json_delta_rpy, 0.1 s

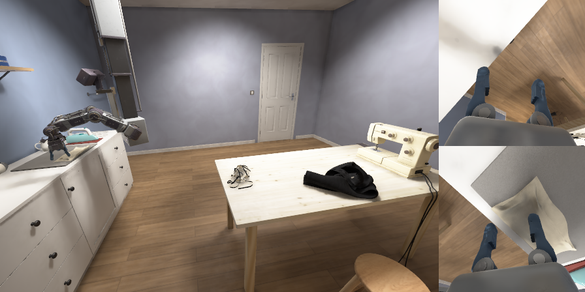R 504 -123 219, 0 -1 -100, 63 -78 1, 53. L 499 114 233, 0 0 -100, -100 1 0, 72. Base. Camera 312 1628 675, -57 -74 -36, -78 62 -4

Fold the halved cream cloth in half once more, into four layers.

{"right": {"position": {"x": 1.1, "y": -0.4, "z": -2.9}, "rotation": {"roll": -0.1, "pitch": 0.0, "yaw": -4.1}, "grip": 0.69}}
